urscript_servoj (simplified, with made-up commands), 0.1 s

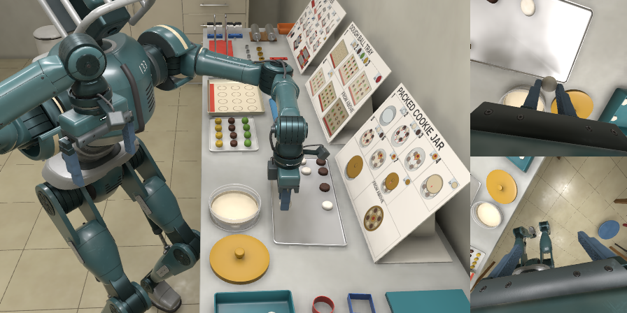R joints 127 57 -87 116 -55 111 -114, 324 -231 329, 0 0 -100, 0 -100 0, 110. L joints 84 25 -81 82 -97 96 -88, 524 111 97, 1 1 -100, 60 -80 0, 29. Torso joints 331. Base. Camera 888 -596 821, -47 65 -60, 80 60 1
right: servoj([2.2228, 0.9894, -1.5118, 2.0169, -0.9537, 1.9330, -1.9848])
right: rq_move(0)
left: servoj([1.4661, 0.4436, -1.4145, 1.4263, -1.6928, 1.6711, -1.5354])
left: rq_move(187)
set_torso([0.331])
set_base([0.000, 0.000, 0.0000])

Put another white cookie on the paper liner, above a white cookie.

right: servoj([2.2270, 0.9858, -1.5101, 2.0108, -0.9508, 1.9378, -1.9854])
left: servoj([1.4482, 0.5207, -1.4203, 1.6568, -1.6700, 1.6829, -1.3553])
left: rq_move(191)
set_torso([0.329])
